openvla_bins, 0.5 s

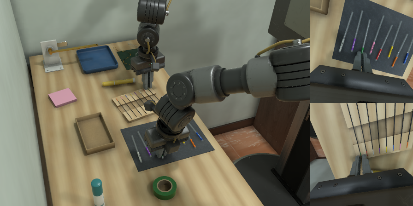R -27 -65 1192, -3 77 64, -86 30 -40, 7. L 19 141 946, -14 59 80, 90 -25 34, 4. Camera 721, 2 -78 -63

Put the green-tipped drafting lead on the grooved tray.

128 116 118 128 128 128 20 128 128 128 128 128 128 12
